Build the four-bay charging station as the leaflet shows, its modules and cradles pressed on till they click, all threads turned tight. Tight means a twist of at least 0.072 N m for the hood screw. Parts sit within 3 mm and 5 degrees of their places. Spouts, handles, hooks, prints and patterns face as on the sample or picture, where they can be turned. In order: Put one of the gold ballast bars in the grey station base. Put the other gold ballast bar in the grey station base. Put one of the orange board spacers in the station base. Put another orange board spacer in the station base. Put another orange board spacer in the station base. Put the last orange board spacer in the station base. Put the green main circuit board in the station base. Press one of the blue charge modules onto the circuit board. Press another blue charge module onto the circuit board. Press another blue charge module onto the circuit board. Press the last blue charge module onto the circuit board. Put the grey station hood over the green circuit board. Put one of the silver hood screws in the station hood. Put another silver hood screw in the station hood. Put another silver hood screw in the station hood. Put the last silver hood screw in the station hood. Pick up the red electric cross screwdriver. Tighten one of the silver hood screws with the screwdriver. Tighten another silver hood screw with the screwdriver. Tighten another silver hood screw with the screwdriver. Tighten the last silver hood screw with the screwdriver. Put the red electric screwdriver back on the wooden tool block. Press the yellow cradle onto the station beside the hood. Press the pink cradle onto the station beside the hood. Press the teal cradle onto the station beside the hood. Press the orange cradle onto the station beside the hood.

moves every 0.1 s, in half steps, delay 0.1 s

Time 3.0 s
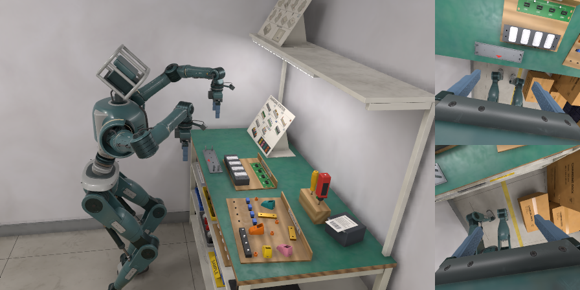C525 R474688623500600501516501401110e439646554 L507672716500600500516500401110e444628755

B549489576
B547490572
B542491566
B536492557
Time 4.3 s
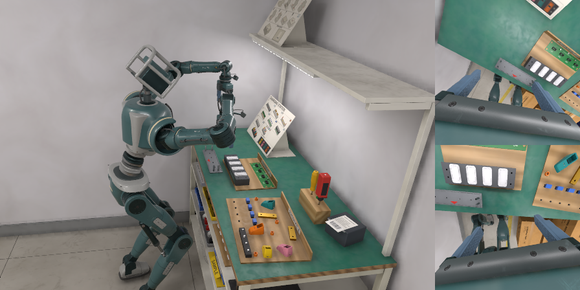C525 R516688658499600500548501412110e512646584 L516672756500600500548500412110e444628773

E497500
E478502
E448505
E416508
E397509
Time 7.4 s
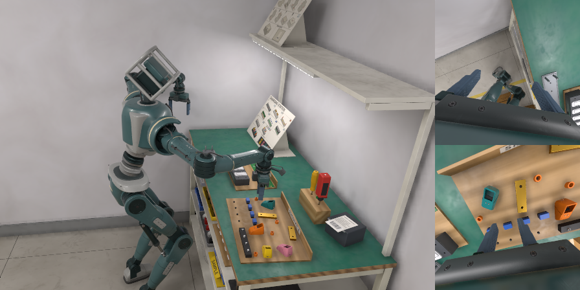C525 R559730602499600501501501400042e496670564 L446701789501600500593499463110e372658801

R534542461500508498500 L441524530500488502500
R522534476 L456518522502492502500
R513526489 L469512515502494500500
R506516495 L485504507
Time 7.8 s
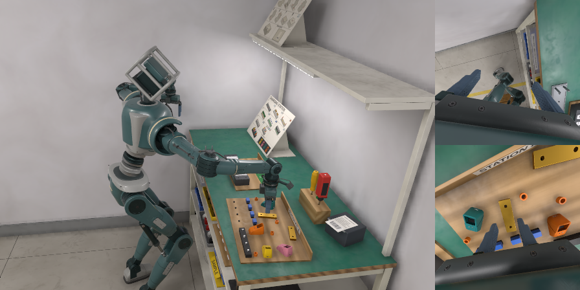C525 R567739593499600501494501400042e499670566 L433707795500600500596500472110e361673797

hold
L500500500
hold
R500500502500502500500
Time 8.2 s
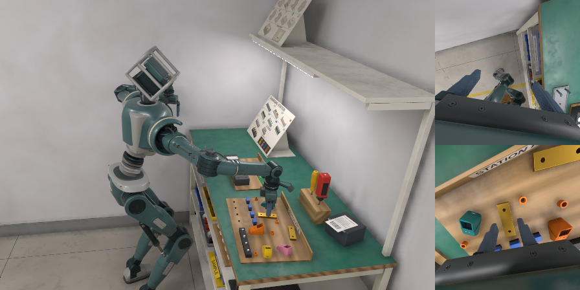C525 R567741592500600501494501400042e499670566 L431707796500600501596500474110e359676796

hold
R500504502
R498508502
R498516502
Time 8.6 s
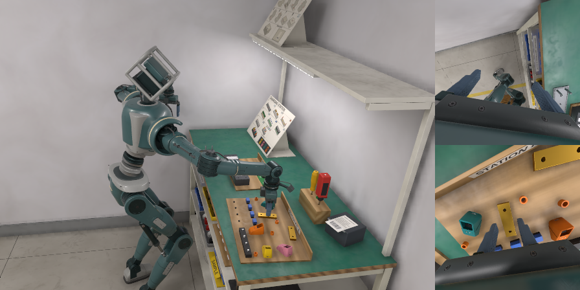C525 R568741593500600501494501400042e499670566 L431707796500600501596500474110e359676796

R500524500
R500526500
R500520500
R500512500
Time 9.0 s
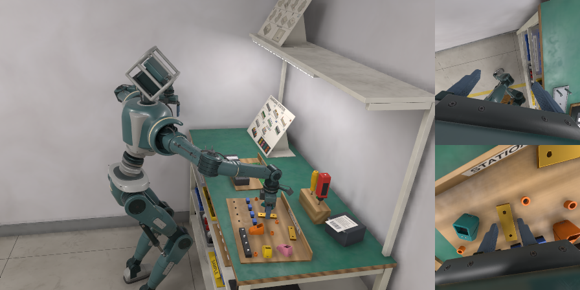C525 R567746593499600501494501400042e500670567 L431707796500600501596500474110e359676796

hold
R500502500
R500500500500502500460
R500500500500502500460
R500500500500500500460
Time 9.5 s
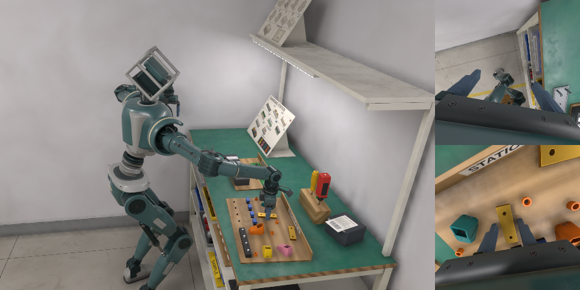C525 R567747593500600501493501400041e501671567 L431707796500600501596500474110e359676796

hold
hold
hold
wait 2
R498472502
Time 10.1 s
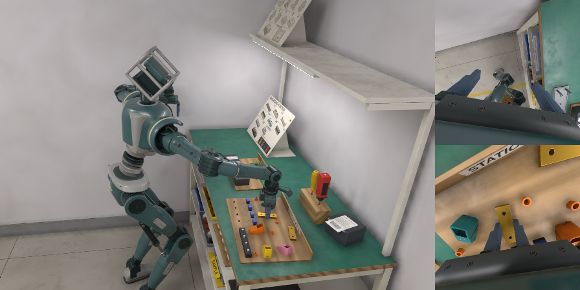C525 R567747593500600501493501400025e501671567 L431707796500600501596500474110e359676796

R497442508500502500500
R487418531502508500500
R475418555500514500500
R463438582500520500500
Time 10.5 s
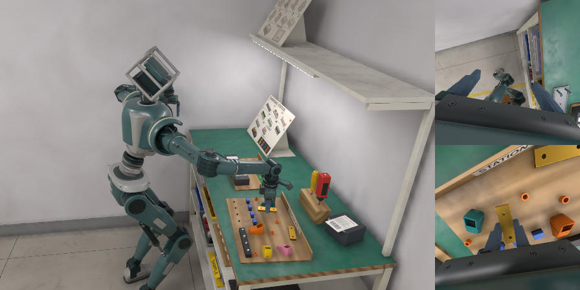C525 R567740594500600501492501400025e498670565 L431707796500600501596500474110e359676796

R455466601500522500500
R450488609500524502500
R448496613500526502500e526484524
R448500613500528502500e535476531
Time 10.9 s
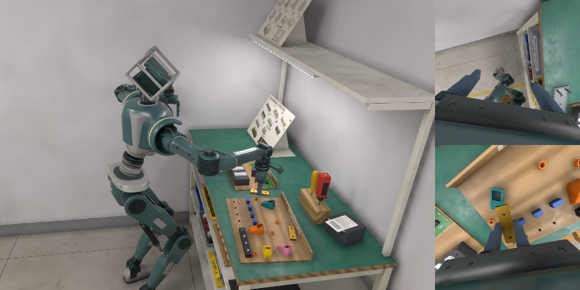C525 R557729615500600501476501403025e500669567 L431707796500600501596500474110e359676796

R450498613500530500500
R448500613500532500500
R448500613500532500500
R450498613502532500500
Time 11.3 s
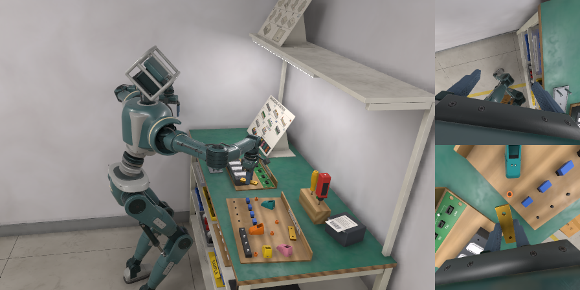C525 R546729638499600500456500410025e508664575 L431707796500600501596500473110e359675796

R448500613502532500500e551472576
R448500613502534500500e550470586
R450498611500534500500e547474594
R450498611500534500500e542478601
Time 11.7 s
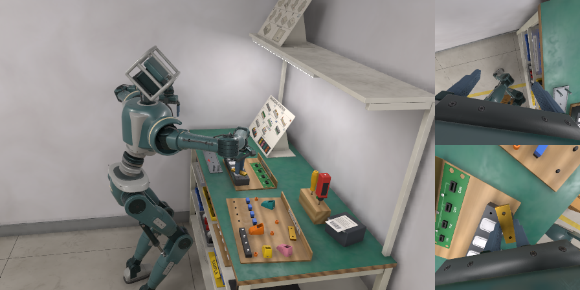C525 R537729659499600500439500421025e519659590 L431707796500600501596500474110e359675796

R448498613500534500500
R448498613502532500500
R448498613502532500500
R450498613502532500500
